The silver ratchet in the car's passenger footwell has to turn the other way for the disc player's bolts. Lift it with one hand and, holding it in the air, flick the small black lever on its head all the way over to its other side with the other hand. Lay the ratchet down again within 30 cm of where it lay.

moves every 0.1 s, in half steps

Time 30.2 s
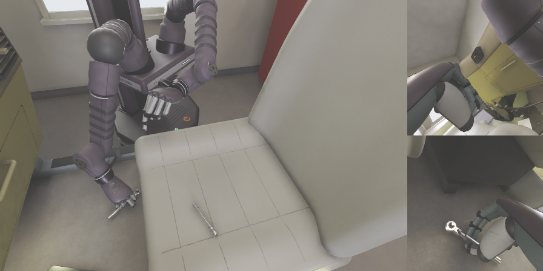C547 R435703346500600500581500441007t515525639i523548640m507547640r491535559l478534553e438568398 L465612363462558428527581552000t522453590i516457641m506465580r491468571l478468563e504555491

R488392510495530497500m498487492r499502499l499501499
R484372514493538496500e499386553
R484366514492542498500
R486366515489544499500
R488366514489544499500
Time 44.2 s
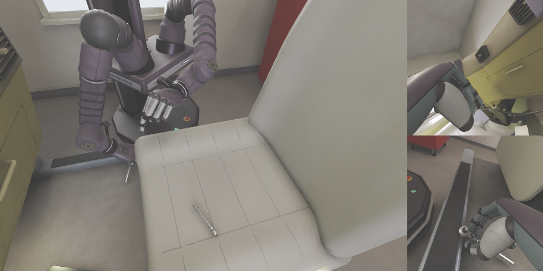C547 R428697397491595531599510498014t516527639i524557641m506556641r491532570l478532563e436559401 L464608357455557432517581556000t522453590i516457641m506465580r491468571l478468563e501558488

R505492498t499504500i500495500m500494500
Rt499504500i500494500m500494500
Rt500499500i500500499m500494500
R500496500t500503499i499497499m500498499
Rt501514496i498494497m500495496r500500498l500500498
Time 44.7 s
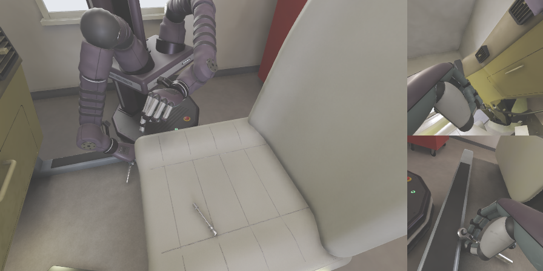C547 R429696397491595531599510498011t515527640i524554640m506551642r491532570l478532563e437558401 L464608357455557432517581556000t522453590i516457641m506465580r491468571l478468563e501558488

Rt502524492i498489496m500491494r500500496l500500497
R496486503497506501500t502526491i498488495m500489493
R494474504497514501500t502518494i498491496m499491495r500500496l500501497
R485464504494526504500t502517495r500501496l500501497
R477460502491536505500l500501497
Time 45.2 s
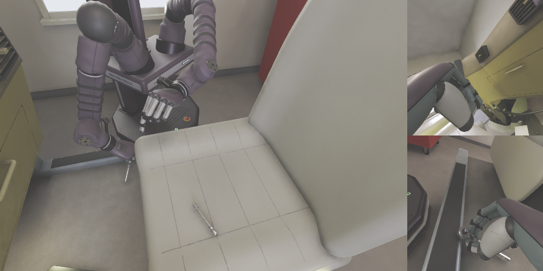C547 R428693397492595529599511489008t515530639i523553640m506552641r491533564l477533558e435555403 L464608357455557432517581556000t522453590i516457641m506465580r491468571l478468563e502558488

R464464500490542506500t503520494i498489496m500490495r500501497l500501497
R456468498489546508500t503522493i498488495m500488494r500501497l500501497
R448472497489546508500t503525491i497487494m500487493r500501497l500501497
R443476494488546507500m499487493r500501497l500501497
R437478491488544507500r500501497
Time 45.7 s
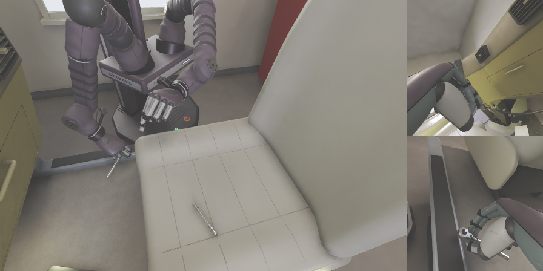C547 R420687396496597525591514460007t515530639i523553640m507552641r491534560l477534554e429546406 L464608357455557432517581556000t522453590i516457641m506465580r491468571l478468563e501558488

R435482488488544505500r500502498l500501498e478488505
R431484486488544505500
R429486485487544505500
R427488484486546506500
R428492487486546506500
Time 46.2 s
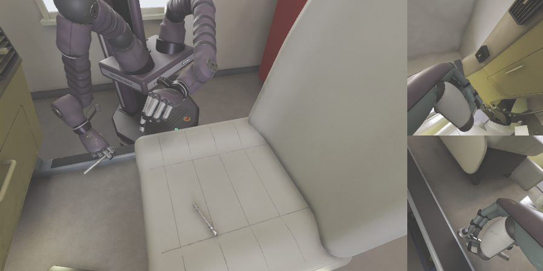C547 R404685392499599516571512430007t515530639i523553640m507552641r491536558l477535552e424544407 L464608357455557432517581556000t522453590i516457641m506465580r491468571l478468563e501558488

R429498490487546505500
R434500494487544505500
R439504497487544503500
R447506503487544503500
R455508509486544502500
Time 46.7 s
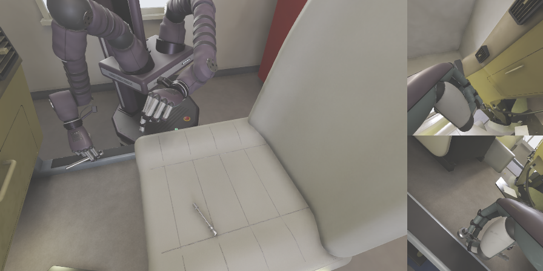C547 R391686391501600507544506411007t515530639i523553640m507552641r491536558l477535552e420547405 L464608357455557432517581556000t522453590i516457641m506465580r491468571l478468563e501558488

R461510516486544502500e503538479
R471510519487540503500e507536481
R480510519492532503500
R488506514495520502500
Rt504524492l500501500
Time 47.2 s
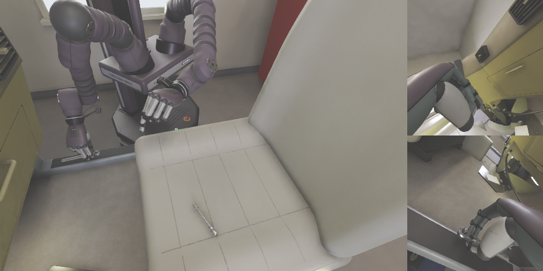C547 R387688393501600500523500403007t515530639i523553640m507552641r491536558l477535552e420554401 L464608357455557432517581556000t522453590i516457641m506465580r491468571l478468563e501558488

hold
hold
hold
R501500503497500501500
R501504503494502504500
R500510504491504505500
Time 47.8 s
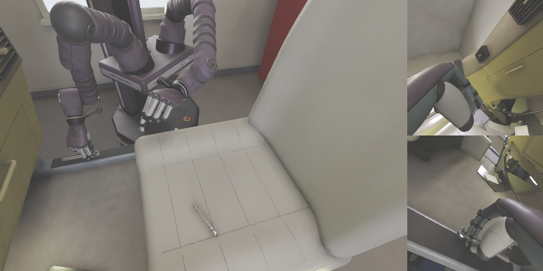C547 R386688393500600499521499402007t515530639i523553640m507551641r491536558l477536552e420555401 L464608357455557432517581556000t522453590i516457641m506465580r491468571l478468563e501558488

R499512506491504505500
R499514506489506504500
R497512505491504505500
R497512505
R498512504
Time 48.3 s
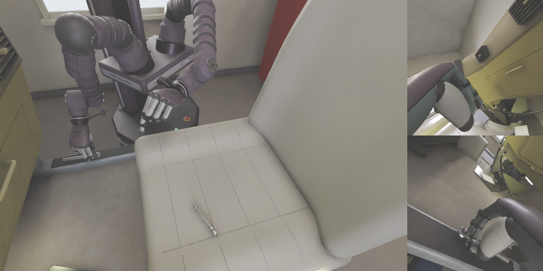C547 R386691394497600493518493402007t515530639i523553640m507551641r491536558l477536552e421561398 L464608357455557432517581556000t522453590i516457641m506465580r491468571l478468563e501558488

R501512503
R502510501
R500508500
R499506502
R499504502
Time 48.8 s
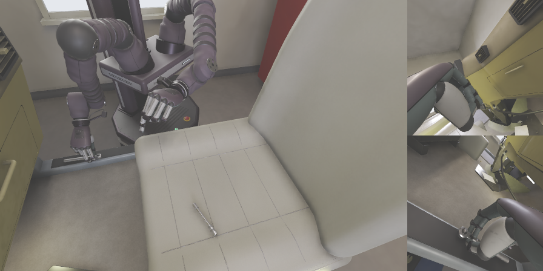C547 R386694394497600492518493402007t515530639i523553640m507551641r491536558l477536552e421564397 L464608357455557432517581556000t522453590i516457641m506465580r491468571l478468563e501558488

R499498502
hold
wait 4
Rt502516495i499492497m499491495
Rt500504499i500498499m500498499
R499500502t500498500i500502500m500502500
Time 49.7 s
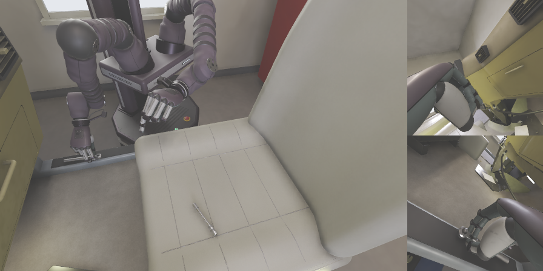C547 R386694394497600493518493402008t515530639i524553640m507552641r491536558l477536552e421564397 L464608357455557432517581556000t522453590i516457641m506465580r491468571l478468563e501558488

Rt500496500i499503500m500504500
Rt500493500i500506500m500508499r500499501l500499501
Rt500492500i500507500m500509499r500498506l500498505
Rt500492501i500505500m500506500r500496508l501496507
Rt500493501i500501500m500502500r500497508l501497507
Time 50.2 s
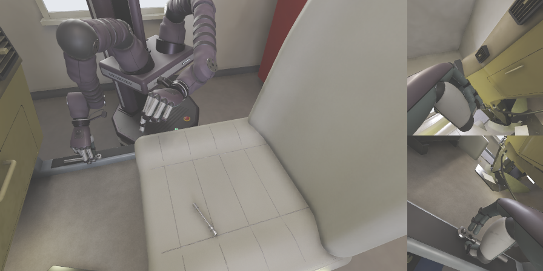C547 R386694394496600493518493402023t515524639i523562640m507562640r491534563l478533556e421564397 L464608357455557432517581556000t522453590i516457641m506465580r491468571l478468563e501558488

Rr500499506l500499505
Rt500495501r500500504l500500504
Rr500500503
Rt499495501
R499500502501500498500
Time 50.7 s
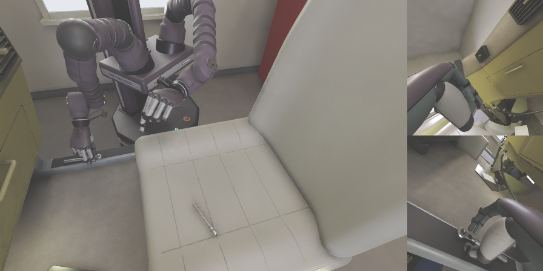C547 R386694394496600493518493402025t515521639i523561640m507562640r491532570l478532562e421563397 L464608357455557432517581556000t522453590i516457641m506465580r491468571l478468563e501558488

R496500498507498499500
R490498493516496499500
R484500488527494500500t500497501
R478498485531492500500
R480498486529492501500t500503500
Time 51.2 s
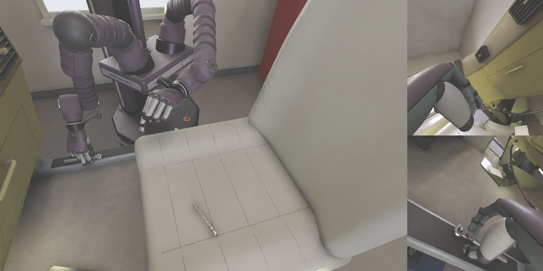C547 R384694393497600507522508403028t515518640i523561640m507562640r491532570l478532562e421559399 L464608357455557432517581556000t522453590i516457641m506465580r491468571l478468563e501558488

R483496489521494502500t500505499
R489498495
hold
hold
hold
R500500500502502501500
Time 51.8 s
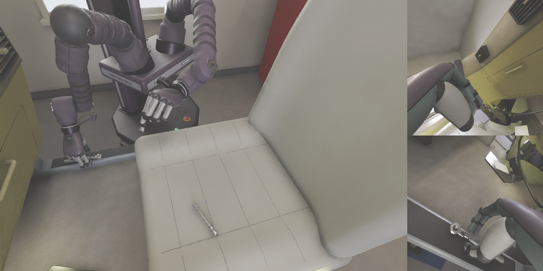C547 R382694392497599514524515404024t515522639i523561640m507562640r491532570l478532562e419556400 L464608357455557432517581556000t522453590i516457641m506465580r491468571l478468563e502558488

R504502497504502502500t500504500i500496500m499495500
R504504497
Rt500504500i500495500m500495500
Rt500504500i500495500m500495500
Rt500504500i500496500m500495500
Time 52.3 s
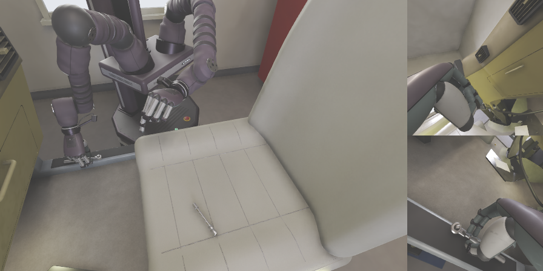C547 R382695392496599516523517404012t515527640i523554640m506555641r491532570l478532562e420556400 L464608357455557432517581556000t522453590i516457641m506465580r491468571l478468563e501558488

Rt500504500i500495500m500495500
Rt500499500i500495500m500499500
Rt500501500i501500500
R499498502t501513497i499496498m500494497r500500498l499500499
Rt502525492i498492495m499489494r500500496l499500497
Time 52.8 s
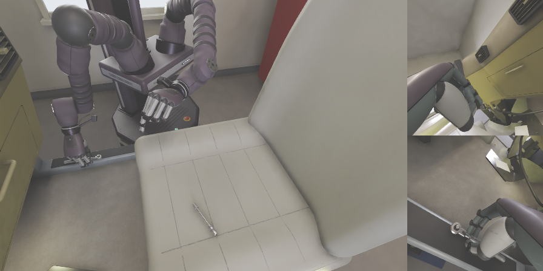C547 R382695391496599516523517404008t515529640i524552640m507553641r491532569l478532562e420556400 L464608357455557432517581556000t522453590i516457641m506465580r491468571l478468563e501558488

Rt503532488i496486493m499485492
Rt503529488r500500496l500501497
Rt503529489i497485494m499484492r500501496l500501497
Ri497485493l500501497
Rr500501497l500501497
